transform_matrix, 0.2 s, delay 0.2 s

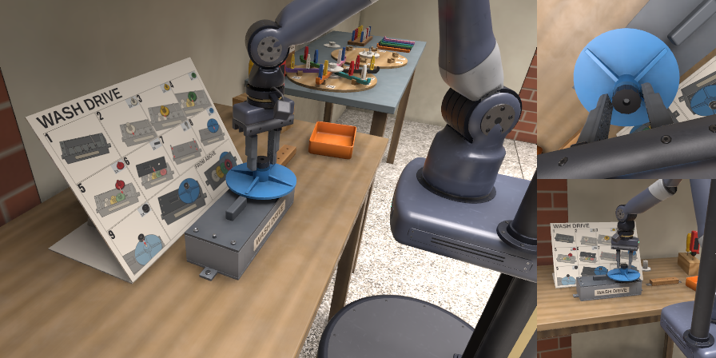R 431 224 125, 0 0 -100, 48 88 0, 39. Base. Camera 154 855 493, 33 -79 -51, -91 -41 4
matrix: -0.880 0.476 0.002 0.431 0.476 0.880 -0.001 0.224 -0.003 0.000 -1.000 0.125; gripper: 0.039
base: 0.000 0.000 0.000

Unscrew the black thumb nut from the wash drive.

matrix: -0.173 0.985 0.001 0.431 0.985 0.173 -0.003 0.225 -0.004 0.000 -1.000 0.125
